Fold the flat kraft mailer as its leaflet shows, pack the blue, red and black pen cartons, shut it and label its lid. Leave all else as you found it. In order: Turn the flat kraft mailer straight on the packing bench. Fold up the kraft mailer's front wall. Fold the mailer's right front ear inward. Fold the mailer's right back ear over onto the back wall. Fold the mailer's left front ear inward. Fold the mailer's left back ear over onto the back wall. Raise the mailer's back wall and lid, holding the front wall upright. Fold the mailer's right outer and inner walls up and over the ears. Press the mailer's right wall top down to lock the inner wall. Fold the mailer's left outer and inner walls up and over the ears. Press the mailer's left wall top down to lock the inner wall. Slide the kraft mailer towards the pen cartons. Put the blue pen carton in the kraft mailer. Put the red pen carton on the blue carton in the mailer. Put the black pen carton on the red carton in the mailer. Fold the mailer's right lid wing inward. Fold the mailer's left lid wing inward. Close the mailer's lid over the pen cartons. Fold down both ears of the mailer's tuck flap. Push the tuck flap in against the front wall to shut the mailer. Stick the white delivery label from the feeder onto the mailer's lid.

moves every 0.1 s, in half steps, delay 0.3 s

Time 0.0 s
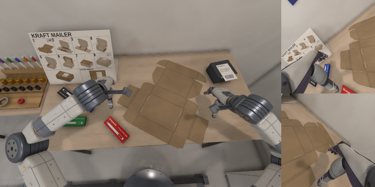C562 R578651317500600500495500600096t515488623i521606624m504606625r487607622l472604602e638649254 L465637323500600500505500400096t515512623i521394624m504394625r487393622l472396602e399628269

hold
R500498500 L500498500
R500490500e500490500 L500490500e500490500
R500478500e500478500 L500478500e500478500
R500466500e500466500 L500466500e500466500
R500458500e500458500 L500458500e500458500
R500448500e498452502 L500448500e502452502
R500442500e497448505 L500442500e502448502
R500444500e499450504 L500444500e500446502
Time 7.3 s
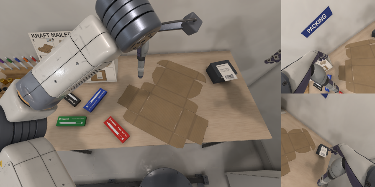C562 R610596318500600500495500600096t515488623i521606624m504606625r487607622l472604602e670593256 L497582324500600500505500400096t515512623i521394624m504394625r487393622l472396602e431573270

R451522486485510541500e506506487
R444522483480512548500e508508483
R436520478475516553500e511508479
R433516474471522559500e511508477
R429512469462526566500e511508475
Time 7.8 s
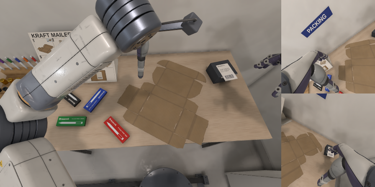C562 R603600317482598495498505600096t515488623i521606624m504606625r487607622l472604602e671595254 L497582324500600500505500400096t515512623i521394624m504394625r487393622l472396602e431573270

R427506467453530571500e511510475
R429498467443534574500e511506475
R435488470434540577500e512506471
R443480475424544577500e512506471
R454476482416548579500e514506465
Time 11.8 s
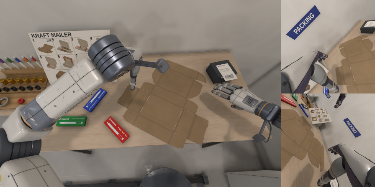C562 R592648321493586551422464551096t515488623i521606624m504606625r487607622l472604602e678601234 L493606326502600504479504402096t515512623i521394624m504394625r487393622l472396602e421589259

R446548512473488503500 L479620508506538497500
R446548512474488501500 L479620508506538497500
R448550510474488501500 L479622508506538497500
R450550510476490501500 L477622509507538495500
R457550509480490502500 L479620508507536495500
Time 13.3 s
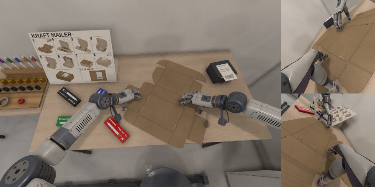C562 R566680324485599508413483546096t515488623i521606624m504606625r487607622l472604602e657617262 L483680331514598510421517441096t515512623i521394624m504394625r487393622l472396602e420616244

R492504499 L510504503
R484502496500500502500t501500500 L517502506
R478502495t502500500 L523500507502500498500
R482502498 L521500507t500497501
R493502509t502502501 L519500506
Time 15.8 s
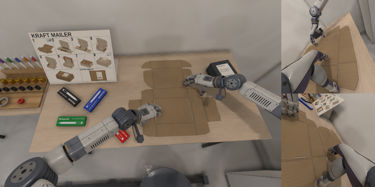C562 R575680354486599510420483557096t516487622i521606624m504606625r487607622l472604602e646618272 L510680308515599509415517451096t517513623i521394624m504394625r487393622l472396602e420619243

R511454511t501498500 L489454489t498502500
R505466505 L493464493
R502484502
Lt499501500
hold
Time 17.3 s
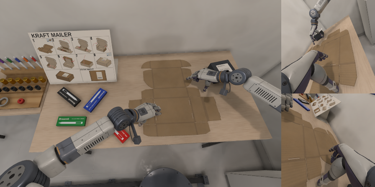C562 R577673357486598511420482558074t515488623i516605624m505549593r489545596l476553601e648615272 L508673306515598508414518451096t515512623i521394624m504394625r487393622l472396602e417614241

Rr500500498l501500498
Rl500501497
Li499500500m500513500r500505501
Li497500500m500539491r500528499l501515506
Li495500500m501557468r501560478l505546502
Li495500500m502547453r502559452l507564478
Lm502524459r503536447l506548454
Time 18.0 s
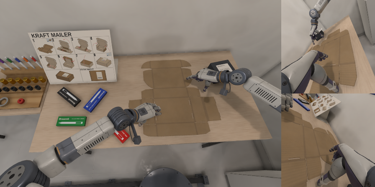C562 R577673357486598511420482558071t515488623i515605623m506543575r490540566l479539560e648615272 L508673306515598508414518451096t515512623i521394624m504396625r487394622l472396602e417614241

Lr502509466l503521458
Ll500500479
Lr500499497l501500495
Ll501500498
Lr500500499l501500498
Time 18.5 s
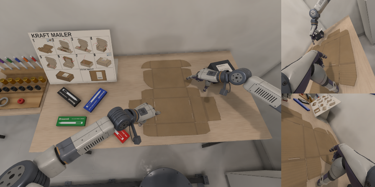C562 R577673357486598511420482558071t515488623i515605623m506543575r490540566l479539560e648615272 L508673306515598508414518451072t515512623i515395624m506456576r490460569l478463567e417614241

hold
Ll500500499
Ll500500499
R495502489498504500500t500514501i500484501 L504498502500502502500t500491502i500515502
R482504462498516500500t500517500i500481497 L507490509500504504500t500489501i500517498
R470506432498526500500t500515497i500483494 L514486516500508504500t500488501i500515496
R460506413498532500500t500511491i500493492 L519490524497510506500t500490498i500512485
R459504408496534500500t500505493i500496492 L525504529497512508500t500490493i500505493
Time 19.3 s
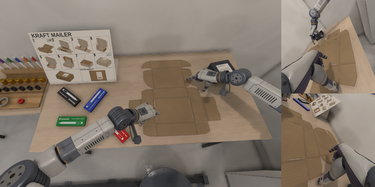C562 R577673356487599510421483560060t515495624i515597625m506543575r490540566l479539560e648614272 L509673306515599508414517452063t515508624i515403625m506457575r490460566l479461560e417614241

R457506406496536500500t499503495i500496493 L531518540497516510500t500488485i500504492
R457506406498538500500t500504493i500497496 L537530545497520510500t500490493i500502501m500500499l500499499
R453506402498540498500t500508497i500495500m500500499r500500499l500500499 L542534549495522511500t500487500i501513495m500500497r500500498l501499498
R455504402498540498500t500503495i500499498m500501500r501500500l501500500 L541536547495522511500t500501499i500501497m499500500r500499500l500500499
R455504404496540498500t500503500i501496498m500500499r500500499l500500499e464560478 L535534543497518512500t500500498i501500500m500500501r500499500
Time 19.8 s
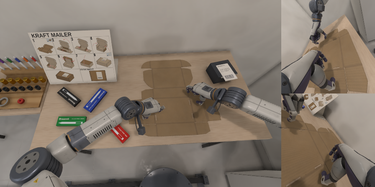C562 R567675334490599511440485579038t515509616i515581613m506543575r490540566l479539560e654618264 L514673313510599505409511461036t516488615i515419613m506457575r490460566l479461560e423616250

R455508402496538498500t500507500i501492497m500500497r500500498l500500498e454560482 L528532536499514508500t500494495i500503500m500500499r500500498l500500499
R453506402496538498500t500499500i500501500m500499500r500500501l500500501e444564483 L521530527499512506500t500501497i500498500m500500501r500501500l500500501
R453508402496538498500t500497497i499504500m500500501r500500501l500500501e432568480 L516530518500508504500t500497500i500504497m500500499r500500499l501500499
R455510406496538498500t500495497e424566477 L509524509500504504500t500506497i499494499m500500501r500500502l501500501
R458518414496534498500e424562475 L504518502r500500501
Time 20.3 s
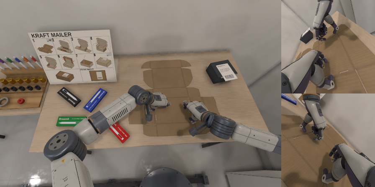C562 R557676310495599512469487594026t515518612i516574610m506543572r490540564l478539558e648633257 L522682323502600501403502476025t515481613i516425612m506457573r490459565l478461559e438620264

R470534444498522498500t500499500i500501500e446544477 L500520500t499504498l500500501
R483546476498512498500e472526483 L498522500t500504499
R494544501 L498526500i500497501
R497534508 L496528500i499496502
R499518508 L496530500t499503502i499494503
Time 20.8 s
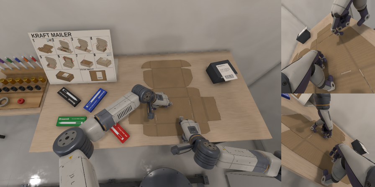C562 R548680291499599511495489599033t515513609i515580610m506543574r490540566l478539560e632648250 L524685325500600500402500479031t515485608i516423609m506457574r490460566l479461560e443622266

hold
R501508506 Li498493503
Lt499503503i498492504
R501506506 Li498491504
Li498490504
R501506510t501499501 Lt499504503i498489504
R500504516
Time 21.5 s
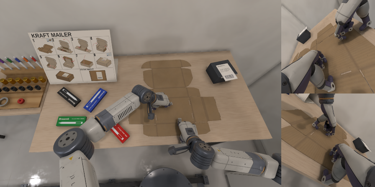C562 R547685291499599510496489599033t515514609i515580610m506543574r490540566l478539560e631649249 L524686325500600501402500478031t515486608i516423608m506457574r490460566l479461560e444622266

R499504522 Lt499504504i498488505
R499506526 Li498487504
R499506524 Li498487504
R500504518 Lt499505504i498486504
L496532500
R503500512t501502500
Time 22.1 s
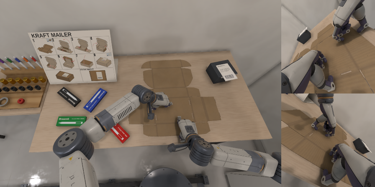C562 R547685294499599510496490599034t515513609i515580610m506543574r490540566l478539560e631649250 L524685325500600501402501478032t515486609i516422610m506457574r490460566l479461560e444622266

R503496512 Li498488503
R501492512t500503499 L494534499
R501488512t500504499 Lt499506503
R499484512
R500482514t500505498
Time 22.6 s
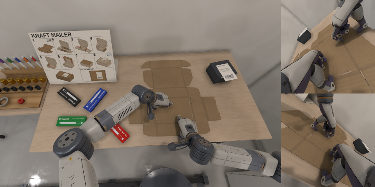C562 R547684295499599510496490599036t516511611i515580610m506543574r490540566l478539560e631649250 L525685325501600501402501478033t515486610i515419611m506457574r490460566l479461560e444622266

R500480516 Li498489502
R500478520t500505497 Lt499507502
R498476520t500502499e498490520
R500476520t500499500 Li499491502
R499476524
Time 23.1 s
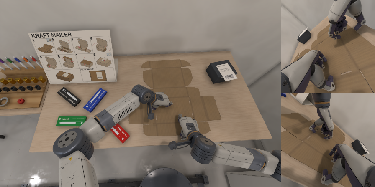C562 R547680296499599511496489599032t516514609i515580610m506543574r490540566l478539560e630648252 L525685325501600502402501478034t515486610i515418611m506457574r490460566l479461560e443622266

R498478532t500498501 Li499492502
R498482536
R499486542
R498490546 Lt499507502i499493502
R498496552
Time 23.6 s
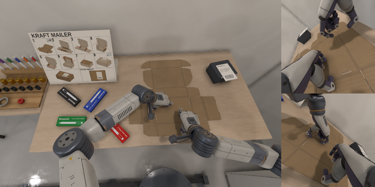C562 R547673301499599511496489599033t516514609i515580610m506543574r490540566l478539560e629646256 L525685325501600501402501478034t515486609i515418611m506457574r490460566l479461560e443622266

R498502554
R498508554e496486520
R498514552 Li499493503
R498518550 Li499494503
R499524542
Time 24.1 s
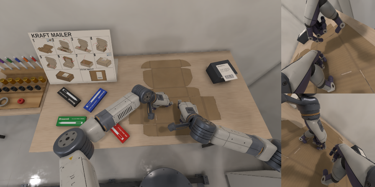C562 R546671312499599510496490599033t516513610i515580610m506543574r490540566l478539560e627644260 L525685325501600501402501478034t515487609i515418610m506457574r490460566l479461560e444622266

R498524536 Lt499506502
R499522528 Li499494503
R498516520 Lt499506501
hold
R499506506 Li499495503
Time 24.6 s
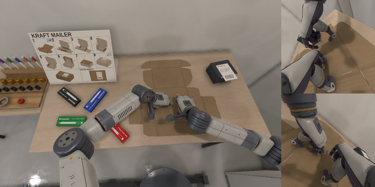C562 R546676321499599510496490599033t516513610i515580610m506543574r490540566l478539560e626642263 L525685325501600501402501478035t515487609i515419610m506457574r490460566l479461560e444622266

Lt500506501
hold
Lt501506501
Lt501507501
hold
R497506508 Lt502508501
hold
Lt503509501
hold
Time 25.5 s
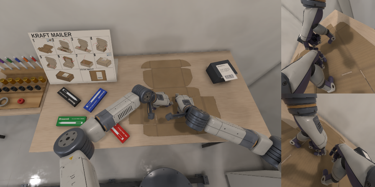C562 R546677323499599511496489599033t516513610i515580610m506543574r490540566l478539560e625642263 L525685325501600502402501479035t516488609i515420610m506457574r490460566l479461560e444622266

hold
R500472498
R500448486
R502458454e512498497
R504496420e519512476
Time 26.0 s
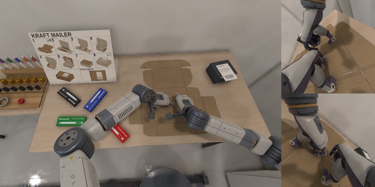C562 R546677323499599510496490599033t516513610i515580610m506543574r490540566l478539560e625642263 L525685325500600501402501479036t516489609i515420611m506457574r490460566l479461560e444622267

R504522400e521524460 Li498493502
R504530398e518526454
R504536402
R502540416
R502548448498498498500
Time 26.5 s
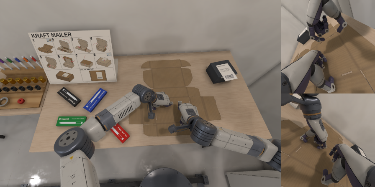C562 R547672307499599511496489599033t516513610i515580610m506543574r490540566l478539560e628643260 L525685325500600501402501479036t516489609i515420610m506457574r490460566l479461560e444622267

R500554480
R500548504
R499536510
R499520510
hold
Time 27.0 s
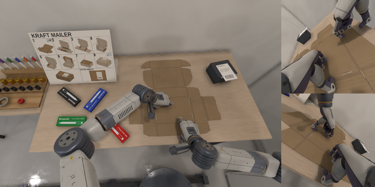C562 R548683292500599511495489599033t516513610i515580610m506543574r490540566l478539560e631649250 L525685325500600501402501479036t516489609i515420610m506457574r490460566l479461560e444622267

R499508506500500500500t500500501
hold
Rt500499501
R499508510 Li499494502
R498508518e501494510
R499506526
R498506530
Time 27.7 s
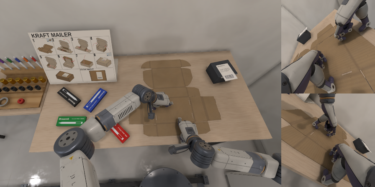C562 R547685292499599510495490599033t515514609i515580610m506543574r490540566l478539560e631649249 L525685325500600501402500479037t516490609i515419610m506457574r490460566l479461560e444622267

R499506526t500499502
hold
R502506518t501503501
R502504516t501504500 Li499495502
R502500516t501505499
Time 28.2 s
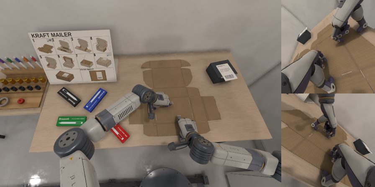C562 R547684295499600510495490599037t514510610i515580610m506543574r490540566l478539560e631648251 L525685325500600502402500479037t516490609i515419610m506457574r490460566l479461560e444622267

R500496514t501506498
R500490516t501507498
R498484516t501507497
R498480518 Lt501506500
R498478518t502507497 Li499495502
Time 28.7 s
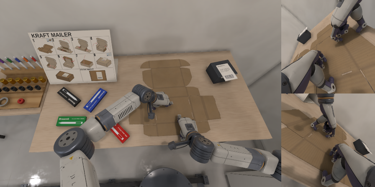C562 R547684296500600510495490599036t515510611i515580610m506543574r490540566l478539560e631648252 L525685325500600502402500479038t517490609i515419610m506457574r490460566l479461560e444622267

R498476520t502507497 Lt501506500
R497474524t502507496 Li499496502
R494472530t502507496
R496472536
R495476540
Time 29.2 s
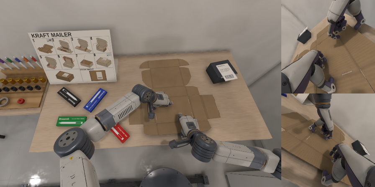C562 R548679297500599510495490599035t515512610i515580610m506543574r490540566l478539560e631647253 L525685326500600502402500478038t517491609i515419610m506457574r490460566l479461560e444622267

R498482536t499497502e495486524
R497484540t498495503e495486526
R498488546e495486524 Li499497502
R496496550e492490519
R496502552e492490517
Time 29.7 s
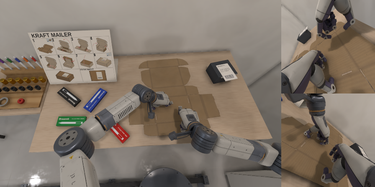C562 R547673304500599511495489599030t517517608i515580610m506543574r490540566l478539560e629645257 L525685326500600502402500478039t516492609i515419610m506457574r490460566l479461560e444622267

R496508554e492492515
R498514552e492492513
R498520546e493494511
R497522540
R496522532
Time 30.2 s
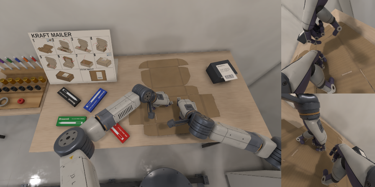C562 R546672316500599510495490599033t515513609i515580610m506543574r490540566l478539560e627642262 L525685326500600501402500478039t516492609i515419610m506457574r490460566l479461560e444622267

R497520524
R500514518
R499508510 Li499497502
hold
hold
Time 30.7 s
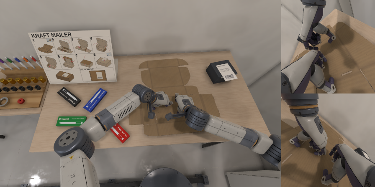C562 R546677323500599510495490599033t515513609i515580610m506543574r490540566l478539560e625641264 L525685326500600501402500478039t516492609i515419610m506457574r490460566l479461560e444622267

hold
R500474498
R502450486 Li499498502
R504458454500498500500
R506494420498496500500e523510475
R508520402498496500500e529518461
